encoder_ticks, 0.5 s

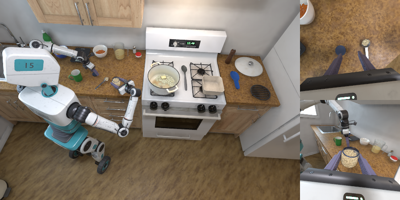R joints 18 44 18 110 -71 89 -41, 440 -237 1128, 31 89 -33, 94 -33 0, 65. L joints 120 18 -124 94 -74 58 54, 532 68 996, 26 -5 -97, -24 -97 -1, 65. Torso joints 392. Base. Camera -266 -852 2216, 51 22 -83, 43 -90 2
2255,2547,2251,3300,1245,3063,1576,65,3409,2247,634,3114,1201,2703,2662,65,392,0,0,2048

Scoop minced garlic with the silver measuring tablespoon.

2256,2548,2249,3301,1244,3062,1578,55,3513,2135,599,3423,746,2617,3296,50,392,0,0,2048
